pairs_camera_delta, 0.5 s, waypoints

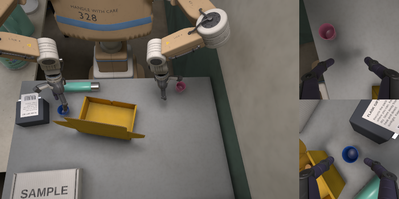R -418 16 878, -16 70 70, -66 -60 45, 69, tips 0 -43 146, 0 42 147. L 81 -48 940, 18 40 90, -13 92 -38, 70, tips 0 44 146, 0 -43 147. Base. Camera 960, 10 -35 -93

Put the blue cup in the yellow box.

R: position x=+1 y=-1 z=+0 grip=+1 thumb thumb_x=+0 thumb_y=+0 thumb_z=+0 index index_x=+0 index_y=+0 index_z=+0 | L: position x=+83 y=-46 z=+40 rotation rx=+2.4 ry=-0.9 rz=-8.9 grip=+1 thumb thumb_x=+0 thumb_y=+0 thumb_z=+0 index index_x=+0 index_y=+0 index_z=+0 | base forward=+0 left=+0 turn_left=+0.0
